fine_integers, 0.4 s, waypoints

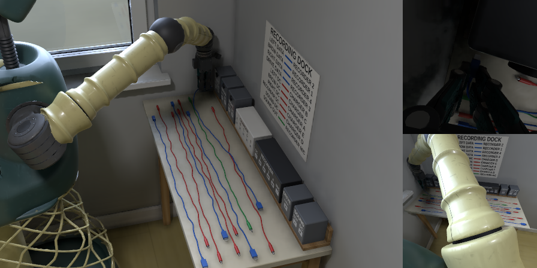R 805 303 824, 0 1 -100, -12 -99 -1, 11. Base. Camera 76 -1419 1904, 31 75 -59, 92 -38 0
80513,30258,82358,-31294,1949,-26,1128,0,0,0

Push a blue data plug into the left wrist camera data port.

80765,30141,82287,-31286,2092,-14,0,10,0,4
